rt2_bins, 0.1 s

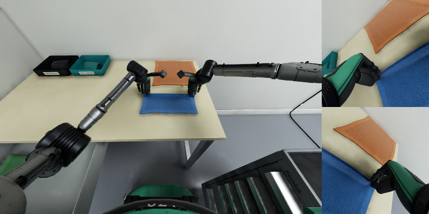R 614 -168 831, -9 0 -100, 100 -1 -9, 1, tips 14 35 124, 22 52 126, 3 50 125, -12 47 122, -28 49 109. L 618 78 832, -8 1 -100, -100 1 8, 1, tips 16 -35 125, 22 -52 126, 3 -49 127, -12 -47 122, -28 -49 110. Base. Head 0 44. Camera 133 0 1296, 63 0 -78, 0 -100 0

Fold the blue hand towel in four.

0 128 128 127 128 128 128 255 128 128 128 128 128 128 128 128 128 128 128 128 128 128 128 129 128 128 128 128 128 255 128 128 128 128 128 128 128 128 128 128 128 128 128 128 128 128 128 128 128 128
